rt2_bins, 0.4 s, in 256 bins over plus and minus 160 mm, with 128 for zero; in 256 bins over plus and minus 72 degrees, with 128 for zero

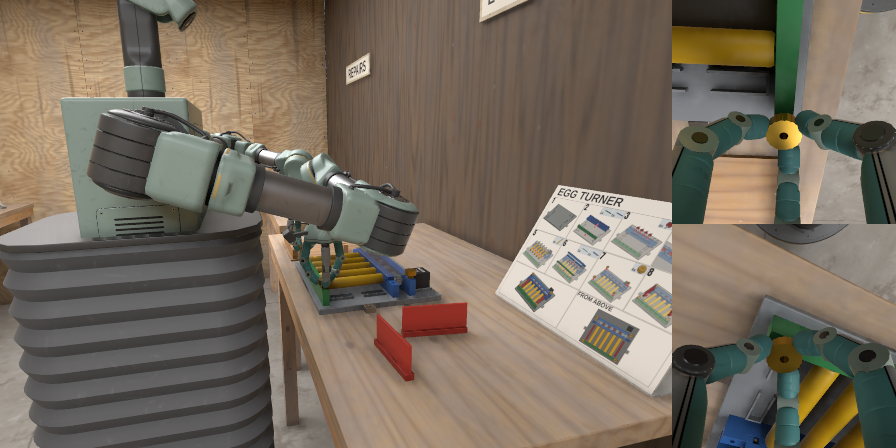R 343 77 69, 0 0 -100, 9 100 0, 20, tips 0 -18 146, 18 6 146, -13 12 145. L 339 387 68, 0 0 -100, -84 -55 0, 20, tips 0 18 146, 13 -13 146, -17 -5 146. Base. Camera 170 -808 387, 22 95 -21, 97 -23 -2

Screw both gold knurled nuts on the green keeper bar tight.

0 128 128 128 128 128 104 246 128 128 128 127 129 128 127 127 129 128 128 128 128 128 128 245 128 128 128 129 130 128 128 127 128 128 128 128
